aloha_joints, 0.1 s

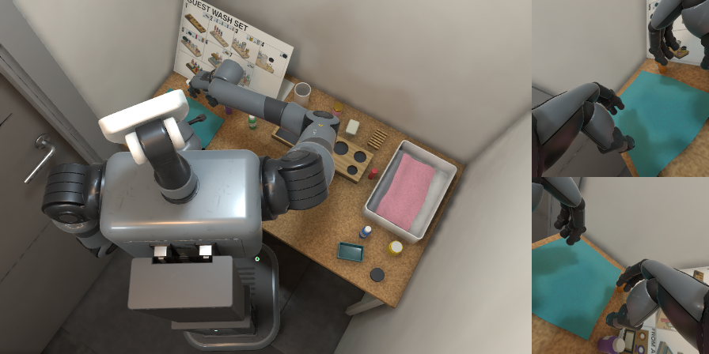R joints 42 25 -67 79 48 -40 3, 571 40 119, -1 0 -100, 55 84 0, 54, tips 17 11 124, 27 82 125, 6 82 125, -16 82 121. L joints -7 13 -40 103 -31 -84 82, 441 144 119, -1 0 -100, -77 -64 1, 55, tips 17 -11 124, 27 -82 125, 6 -82 124, -16 -83 121. Torso joints 855. Base. Camera -218 -146 1408, 36 -1 -93, -2 -100 0
[-0.121, 0.221, -0.706, 1.796, -0.541, -1.459, 1.427, 0.57, 0.017, -0.011, 0.124, 0.027, -0.082, 0.125, 0.006, -0.082, 0.124, -0.016, -0.083, 0.121, 0.739, 0.438, -1.165, 1.375, 0.843, -0.696, 0.058, 0.56, 0.017, 0.011, 0.124, 0.027, 0.082, 0.125, 0.006, 0.082, 0.125, -0.016, 0.082, 0.121, 0.855, 0.000, 0.000, 0.000]

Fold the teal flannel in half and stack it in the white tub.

[-0.125, 0.222, -0.710, 1.801, -0.547, -1.462, 1.429, 0.57, 0.017, -0.011, 0.124, 0.026, -0.082, 0.125, 0.006, -0.083, 0.124, -0.016, -0.083, 0.121, 0.733, 0.445, -1.164, 1.389, 0.834, -0.697, 0.064, 0.57, 0.017, 0.011, 0.124, 0.027, 0.082, 0.125, 0.006, 0.082, 0.125, -0.016, 0.082, 0.121, 0.855, 0.016, 0.001, 0.075]
